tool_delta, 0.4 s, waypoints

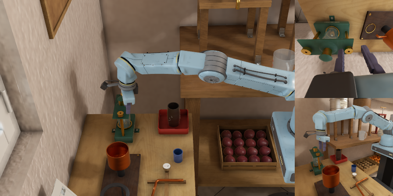R -146 1028 1253, -11 99 -3, 17 -1 -98, 40. Camera 1224, -4 62 78, 100 6 0

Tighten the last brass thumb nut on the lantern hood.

R536512483490505406500
